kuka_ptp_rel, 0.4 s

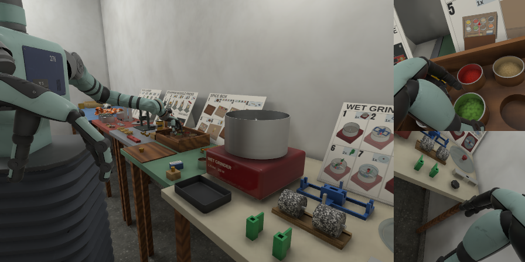R joints 30 140 -57 138 84 -14 45, 310 -428 261, 0 0 -100, 100 0 0, 81, tips 13 -10 103, 18 89 104, 3 90 105. L joints 3 65 -13 94 45 -58 106, 458 529 59, 31 -20 -93, -54 -84 0, 34, tips 13 -7 104, 13 -71 105, 6 -37 61. Torso joints 301. Base. Camera 445 -671 364, 10 97 -24, 99 -10 -2

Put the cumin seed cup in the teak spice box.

R: PTP_REL {A1 -0.03, A2 -0.08, A3 0.08, A4 -0.06, A5 0.04, A6 -0.08, A7 0.02}
L: PTP_REL {A1 5.01, A2 0.09, A3 -1.36, A4 8.46, A5 4.50, A6 -15.22, A7 5.95}
L: GRIP(40.2)
L: SET_thumb({thumb_x 0.2, thumb_y 4.1, thumb_z 0.0})
L: SET_index({index_x 0.0, index_y -3.8, index_z 0.0})
